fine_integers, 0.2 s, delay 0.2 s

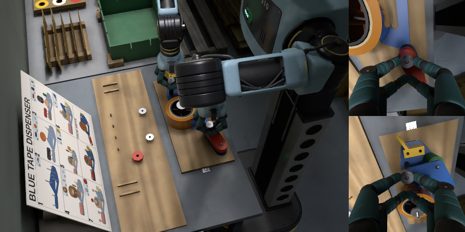R 314 -134 87, 1 8 -100, -98 17 0, 16, tips 18 -16 130, 19 16 130, -19 5 127, -19 -4 127. L 241 59 62, 1 8 -100, -98 21 0, 16, tips 19 16 130, 19 -17 130, -19 -4 126, -19 5 126. Base. Camera 525 728 1063, -15 -59 -79, -97 26 -1
31415,-13437,8678,-19782,23597,883,1641,1814,-1613,12952,1857,1648,13034,-1857,457,12703,-1857,-443,12674,24055,5898,6177,-19380,23908,845,1641,1855,1605,13007,1857,-1657,13029,-1857,-375,12569,-1857,531,12636,0,0,0

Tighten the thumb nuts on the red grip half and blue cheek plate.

32443,-13986,8536,-10933,28595,447,144,1859,1868,10637,1857,-3148,8842,-1857,-3235,9109,-1857,3237,9185,25037,5359,6068,-11510,28420,542,151,1882,-1938,10734,1857,3223,8732,-1857,3015,9401,-1857,-2985,9459,-17,11,-1
